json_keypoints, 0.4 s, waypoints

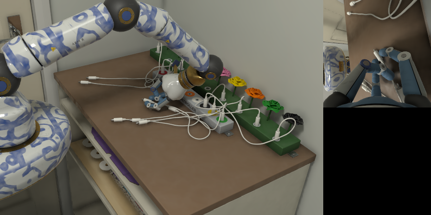R 518 58 864, -47 61 -64, 39 -51 -77, 26, tips 0 29 101, 16 5 144, -17 4 144. Base. Camera -67 -922 1585, 45 70 -55, 85 -52 4
{"arm": {"points": [573.8, -14.5, 941.0, 508.9, 70.0, 881.4, 526.8, 46.8, 846.5], "thumb": [0.0, 28.6, 101.4], "index": [16.1, 4.5, 143.7], "middle": [-16.6, 4.3, 144.0]}, "base": [0.0, 0.0, 0.000]}

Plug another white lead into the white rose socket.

{"arm": {"points": [573.6, -14.4, 942.8, 506.3, 73.3, 887.8, 529.1, 43.6, 843.3], "thumb": [0.0, 28.5, 102.0], "index": [20.3, 15.0, 149.0], "middle": [-19.0, 15.0, 149.5]}, "base": [-0.1, 0.1, 0.000]}
